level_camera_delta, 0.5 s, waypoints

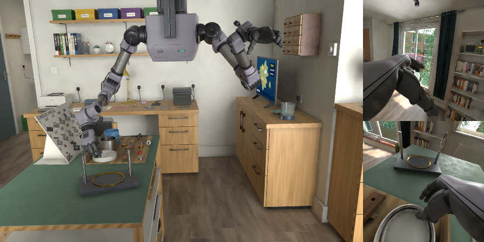R -451 548 1540, 37 92 9, 1 10 -100, 29, tips 15 24 125, 22 68 126, 5 68 125, -11 40 66, -27 38 60. L 313 9 1228, -24 59 -77, -72 42 55, 96, tips 15 12 123, 26 -105 124, 5 -106 125, -16 -106 122, -40 -102 103. Base. Camera 607, -1 24 97, 100 2 0

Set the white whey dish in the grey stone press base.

R501502500500500500491t500505499i500497499m500497500r500500499l500500499 L500500500 B500500500
